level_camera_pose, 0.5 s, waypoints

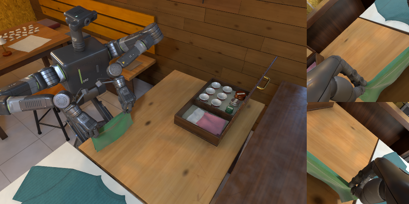R -296 770 639, 4 100 5, 84 0 -54, 0, tips 17 41 124, 27 48 125, 5 49 125, -10 42 56, -22 42 51. L -164 769 791, -5 100 -4, -64 0 77, 0, tips 16 -38 124, 26 -46 124, 7 -49 125, -10 -41 57, -22 -41 52. Base. Camera 899, -2 67 75, 100 2 0
R426692410504600505584500446000t500500500i500500500m500500500r500500500l500500500 L459692448495600496436500577000t500500500i500500500m500500500r500500500l500500500 B500500500

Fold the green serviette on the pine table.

R422684413503600506584501445000t502527487i492487494m500489493r500501500 L456684451495600497436499577000t503471487i493511495m497513492r500498499l500499499
